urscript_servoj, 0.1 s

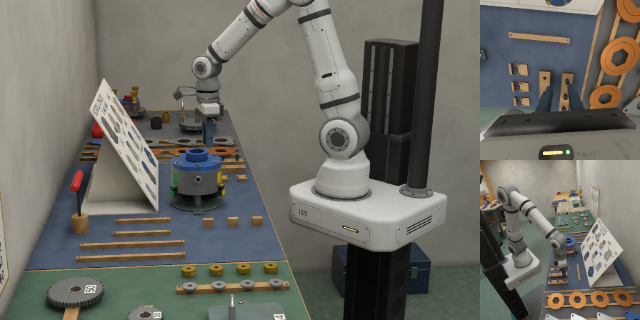R joints 72 13 121 0 46 -43, 192 -396 83, 0 1 -100, -48 -87 -1, 30. Torso joints 439. Base. Camera 1477 1013 611, -68 -67 -29, -71 71 1
servoj([1.2500, 0.2286, 2.1148, 0.0065, 0.8061, -0.7486])
rq_move(187)
set_torso([0.439])
set_base([0.000, 0.000, 0.0000])

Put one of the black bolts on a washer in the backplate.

servoj([1.2783, 0.2609, 2.0959, -0.0045, 0.7882, -0.8565])
set_base([0.000, 0.000, 0.0001])
